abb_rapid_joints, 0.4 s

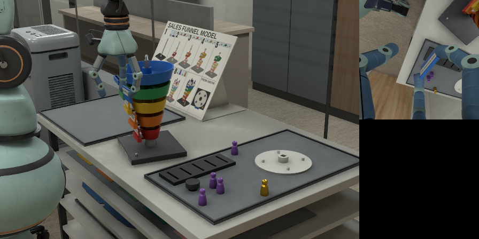R joints 17 -13 143 2 45 -11, 220 -72 1019, -3 -1 -100, 99 -13 -3, 59, tips 0 -43 147, 30 18 148, -30 18 148. Torso joints 275. Base. Camera -327 -1188 1389, 51 79 -34, 83 -55 -3
MoveAbsJ [17.1,-13.5,142.8,2.1,44.7,-11.2], vmax, fine, tool0;
g_MoveTo 59.3;
Set_thumb [0.0,-42.6,146.7];
Set_index [30.2,18.1,148.2];
Set_middle [-30.3,17.7,147.7];
Set_torso [275.1];
Set_base [0.0,0.0,0.0];

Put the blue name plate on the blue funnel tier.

MoveAbsJ [-6.0,-15.6,136.9,0.0,54.3,18.0], vmax, fine, tool0;
g_MoveTo 44.2;
Set_index [12.7,16.5,143.8];
Set_middle [-13.3,16.5,143.4];
